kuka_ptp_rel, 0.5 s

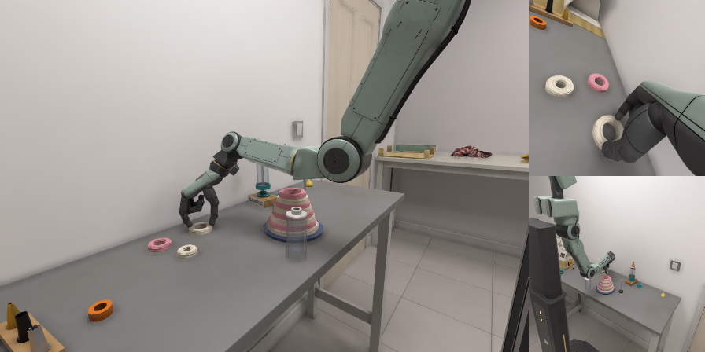R joints -6 19 80 28 -74 -50, 645 169 30, 1 0 -100, 59 81 1, 31, tips 20 20 149, 20 88 149, 8 53 83, -13 50 74. Torso joints 759. Camera -10 541 329, 68 -70 -22, -72 -70 -3

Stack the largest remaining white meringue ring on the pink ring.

PTP_REL {A1 -0.05, A2 -0.07, A3 -0.19, A4 0.01, A5 0.24, A6 -0.07}
GRIP(24.7)
SET_thumb({thumb_x 0.0, thumb_y 0.8, thumb_z -0.4})
SET_index({index_x -0.5, index_y -1.7, index_z 0.2})
SET_middle({middle_x 0.0, middle_y 0.1, middle_z -0.6})
SET_ring({ring_x 0.0, ring_y 0.0, ring_z -1.6})
